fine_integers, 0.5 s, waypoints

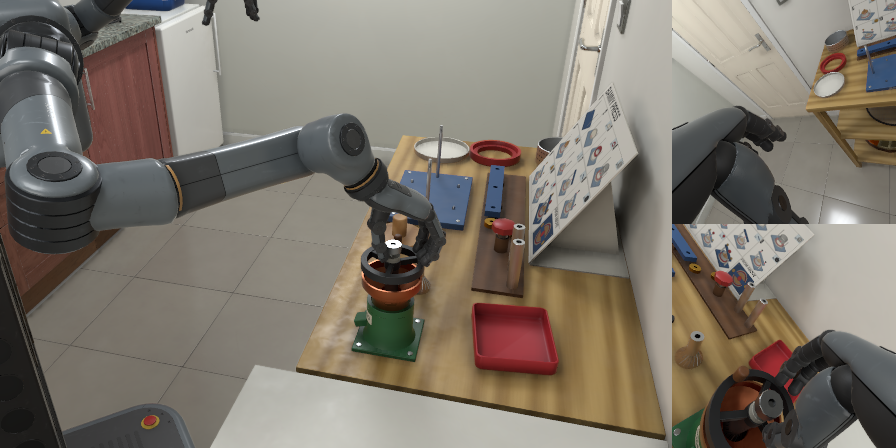R 499 -496 180, 1 1 -100, 95 -30 1, 40, tips 15 19 124, 26 75 125, 6 75 124, -15 75 121. L 526 302 375, 0 0 -100, -100 0 0, 96, tips 17 13 122, 29 -106 123, 6 -107 125, -18 -107 121. Camera 28 -1182 705, 40 77 -50, 88 -47 -1
49943,-49578,18018,25298,18582,245,3999,1481,1861,12371,2608,7506,12522,560,7514,12444,-1513,7546,12125,52619,30244,37468,22219,-22195,-15,9600,1684,1262,12196,2906,-10596,12349,560,-10688,12459,-1799,-10703,12098

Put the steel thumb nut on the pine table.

49290,-47923,18656,25300,18570,236,2647,1642,2537,12340,2570,6685,12447,560,6749,12445,-1489,6679,12124,52489,30274,37519,22229,-22192,-3,9600,1683,1262,12196,2906,-10596,12349,560,-10688,12460,-1799,-10703,12099
